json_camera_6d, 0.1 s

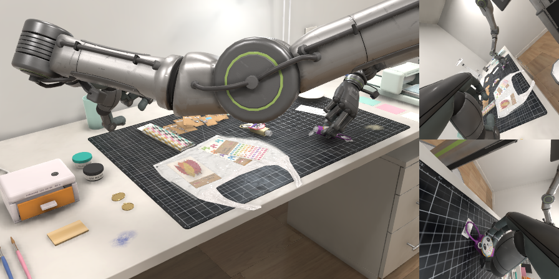R 375 -30 1364, -62 71 35, -6 40 -92, 29, tips 18 30 148, 28 78 149, 7 76 148, -12 51 66, -26 50 60. L -153 -44 840, 2 66 75, -66 57 -48, 21, tips 20 -29 128, 20 -83 130, 8 -52 88, -12 -48 79, -25 -46 71. Camera 611, -2 -90 -44
{"right": {"position": [0.375, -0.030, 1.364], "rotation": [0.786, 0.585, 0.200, -0.063, 0.397, -0.915], "gripper": 0.029, "thumb": [0.018, 0.030, 0.148], "index": [0.028, 0.078, 0.149], "middle": [0.007, 0.076, 0.148], "ring": [-0.012, 0.051, 0.066], "little": [-0.026, 0.050, 0.060]}, "left": {"position": [-0.153, -0.044, 0.840], "rotation": [0.749, 0.487, -0.448, -0.662, 0.572, -0.484], "gripper": 0.021, "thumb": [0.020, -0.029, 0.128], "index": [0.020, -0.083, 0.130], "middle": [0.008, -0.052, 0.088], "ring": [-0.012, -0.048, 0.079], "little": [-0.025, -0.046, 0.071]}}

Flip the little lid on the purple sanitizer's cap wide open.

{"right": {"position": [0.376, -0.028, 1.365], "rotation": [0.787, 0.583, 0.200, -0.064, 0.399, -0.915], "gripper": 0.028, "thumb": [0.018, 0.029, 0.148], "index": [0.028, 0.079, 0.149], "middle": [0.007, 0.077, 0.148], "ring": [-0.012, 0.051, 0.066], "little": [-0.026, 0.050, 0.061]}, "left": {"position": [-0.153, -0.044, 0.840], "rotation": [0.749, 0.487, -0.448, -0.662, 0.572, -0.484], "gripper": 0.021, "thumb": [0.020, -0.028, 0.128], "index": [0.020, -0.083, 0.129], "middle": [0.008, -0.052, 0.088], "ring": [-0.013, -0.048, 0.079], "little": [-0.026, -0.046, 0.071]}}
